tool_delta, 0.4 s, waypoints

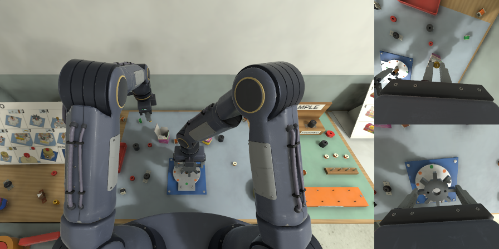R 10 704 330, 1 100 0, 100 -1 0, 95. L -169 603 513, 0 100 0, -18 0 98, 16. Base. Head 0 52. Camera 1590, 0 79 61, 100 0 0

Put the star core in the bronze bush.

R497488503501500501489 L499500500500500500492
